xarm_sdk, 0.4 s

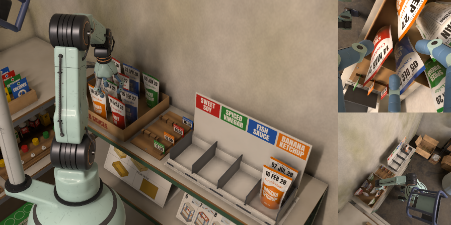R 406 96 199, 3 0 -100, 95 -30 3, 64, tips 0 -40 147, 35 20 147, -35 20 147. Base. Camera -719 -572 1146, 72 26 -64, 33 -94 -1
arm.set_servo_cartesian([406.1, 95.6, 199.1, 178.5, -0.4, 72.6])
arm.set_gripper_position(385)
arm.move_thumb(0.0, -40.1, 146.8)
arm.move_index(35.0, 20.4, 147.1)
arm.move_middle(-34.7, 19.7, 146.8)
base.move(0.0, 0.0, 0.0)

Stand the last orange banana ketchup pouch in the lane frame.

arm.set_servo_cartesian([426.8, 161.4, 198.5, 178.5, -0.9, 72.6])
arm.set_gripper_position(389)
arm.move_thumb(0.0, -40.2, 146.8)
arm.move_index(35.0, 20.3, 147.1)
arm.move_middle(-34.8, 19.7, 146.8)
base.move(-0.1, 0.2, 0.0)
